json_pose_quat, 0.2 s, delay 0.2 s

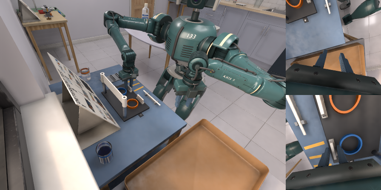R 387 -121 38, 0 0 -100, 100 -10 0, 24. L 371 243 163, 0 0 -100, -82 57 0, 40. Base. Camera 818 428 599, -53 -52 -67, -74 67 7
{"right": {"position": [0.387, -0.121, 0.038], "rotation": [0.000, -0.741, -0.672, 0.001], "gripper": 0.024}, "left": {"position": [0.371, 0.243, 0.163], "rotation": [0.001, -0.461, 0.887, -0.002], "gripper": 0.040}, "base": [0.000, 0.000, 0.000]}

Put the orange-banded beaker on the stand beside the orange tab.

{"right": {"position": [0.394, -0.143, 0.073], "rotation": [0.000, -0.712, -0.702, 0.001], "gripper": 0.064}}
